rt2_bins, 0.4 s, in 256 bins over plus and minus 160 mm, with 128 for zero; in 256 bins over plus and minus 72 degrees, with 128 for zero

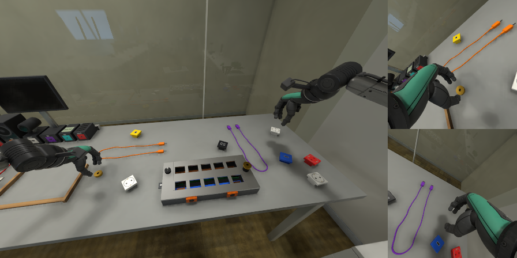R 628 -297 989, 1 1 -100, 100 0 1, 33, tips 15 23 125, 24 71 125, 7 71 125, -10 40 66, -21 39 60. L 432 440 855, 0 0 -100, -98 -20 0, 38, tips 15 -20 124, 24 -73 125, 7 -73 125, -9 -41 66, -21 -39 59. Base. Head 5 29. Camera 160 9 1281, 79 8 -61, 9 -100 -1

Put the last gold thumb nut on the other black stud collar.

0 128 128 128 128 128 128 167 128 128 128 128 128 128 128 128 128 128 128 128 128 128 128 128 128 124 128 128 128 155 128 128 128 128 128 128 128 128 128 128 128 128 128 128 128 128 128 128 128 128
